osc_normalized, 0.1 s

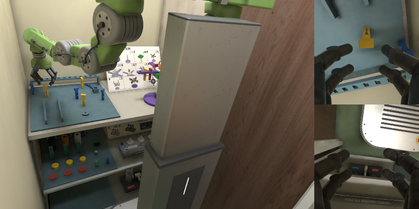R 215 -185 610, -21 0 -98, -17 99 3, 50, tips 18 -33 147, 18 33 147, -18 33 147, -18 -33 147. L 648 418 948, 16 -6 -98, 36 93 0, 42, tips 19 29 147, 18 -29 147, -18 -29 146, -18 29 146. Base. Camera -535 403 1469, 74 -46 -49, -46 -88 13

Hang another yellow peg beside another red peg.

[0.000, 0.000, 0.000, 0.000, 0.000, 0.000, 0.20, 0.000, 0.000, 0.000, 0.000, 0.000, 0.000, 0.000, 0.000, 0.000, 0.000, 0.000, 0.000, 0.001, -0.011, 0.004, 0.000, 0.000, 0.000, 0.33, 0.000, 0.000, 0.000, 0.000, 0.000, 0.000, 0.000, 0.000, 0.000, 0.000, 0.000, 0.000, 0.000, 0.000, 0.000]
